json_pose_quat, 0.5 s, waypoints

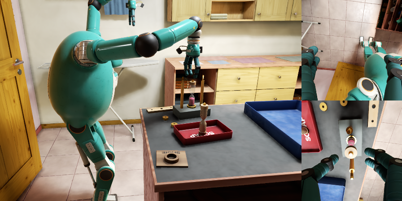R 516 -299 1077, 1 0 -100, -12 99 0, 52, tips 0 -35 145, 12 33 146, -12 35 146. L 289 331 1297, 0 0 -100, 0 -100 0, 126, tips 0 75 145, 12 -74 147, -12 -74 147. Base. Camera 127 -1403 1355, 15 93 -34, 99 -16 -1
{"right": {"position": [0.516, -0.299, 1.077], "rotation": [0.003, -0.062, 0.998, -0.001], "gripper": 0.052, "thumb": [0.000, -0.035, 0.145], "index": [0.012, 0.033, 0.146], "middle": [-0.012, 0.035, 0.146]}, "left": {"position": [0.289, 0.331, 1.297], "rotation": [0.000, -1.000, 0.000, -0.001], "gripper": 0.126, "thumb": [0.000, 0.075, 0.145], "index": [0.012, -0.074, 0.147], "middle": [-0.012, -0.074, 0.147]}, "base": [0.000, 0.000, 0.000]}

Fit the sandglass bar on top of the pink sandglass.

{"right": {"position": [0.446, -0.257, 1.103], "rotation": [0.002, -0.063, 0.998, -0.002], "gripper": 0.056, "thumb": [0.000, -0.037, 0.145], "index": [0.012, 0.035, 0.146], "middle": [-0.012, 0.037, 0.146]}, "left": {"rotation": [0.000, -1.000, 0.000, 0.000]}}
